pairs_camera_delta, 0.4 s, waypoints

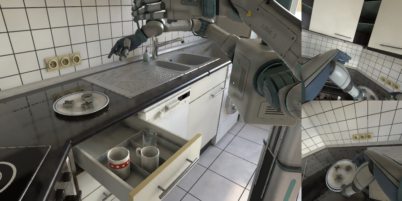R -157 -194 924, -49 85 -21, -69 -22 69, 47, tips 15 2 122, 16 92 121, 7 36 86, -9 32 78, -19 33 70. L 10 -236 557, -57 8 82, 82 14 56, 93, tips 15 10 122, 21 -103 119, 4 -105 123, -13 -106 119, -28 -102 98. Camera 599, 0 -90 -43

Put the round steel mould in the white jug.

R: position x=-61 y=+58 z=+43 rotation rx=+3.7 ry=-0.8 rz=-1.1 grip=-2 thumb thumb_x=+0 thumb_y=+2 thumb_z=+0 index index_x=+0 index_y=+1 index_z=+0 middle middle_x=+0 middle_y=+0 middle_z=+0 ring ring_x=+0 ring_y=+0 ring_z=+0 little little_x=+0 little_y=+0 little_z=+0 | L: position x=+0 y=+0 z=+0 rotation rx=+0.0 ry=+0.1 rz=+0.0
